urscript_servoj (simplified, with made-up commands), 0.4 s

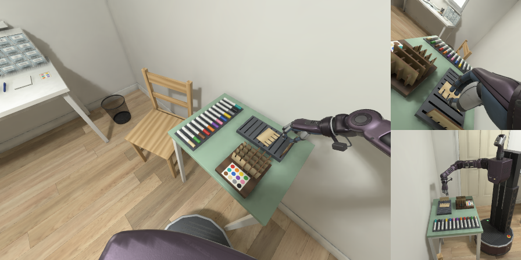R joints 78 62 -88 85 117 -52 -50, 523 -244 115, 0 8 -100, 50 86 7, 12, tips 12 28 105, 20 51 105, 6 52 105, -8 35 54, -18 34 49. Torso joints 656. Base. Camera 123 18 570, 59 18 -79, 28 -96 0
servoj([1.3556, 1.0808, -1.5362, 1.4774, 2.0507, -0.9001, -0.8719])
rq_move(219)
set_thumb([0.012, 0.028, 0.105])
set_index([0.020, 0.051, 0.105])
set_middle([0.006, 0.052, 0.105])
set_ring([-0.008, 0.035, 0.054])
set_little([-0.018, 0.034, 0.049])
set_torso([0.656])
set_base([0.000, 0.000, 0.0000])

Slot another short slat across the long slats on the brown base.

servoj([1.2789, 1.0125, -1.4795, 1.2126, 2.1372, -0.9813, -1.0963])
set_ring([-0.008, 0.034, 0.055])
set_little([-0.018, 0.033, 0.049])
set_base([0.000, 0.000, 0.0004])
